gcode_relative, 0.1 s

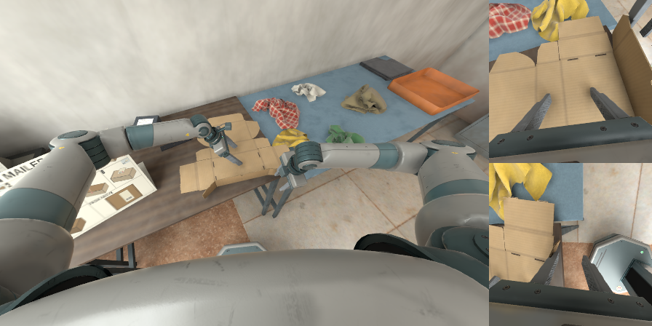R 431 -197 32, 18 10 -98, -97 -15 -19, 59. L 606 -16 19, 8 -50 -86, -99 -15 0, 99. Base. Head -6 57. Camera 122 -8 678, 54 -5 -84, -10 -100 0

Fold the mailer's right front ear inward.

T1 G91 G1 X9.8 Y3.9 Z-0.5 A0.0 B0.0 C0.0 S75.6
T2 G91 G1 X0.0 Y0.0 Z0.0 A0.0 B0.0 C0.0 S99.3
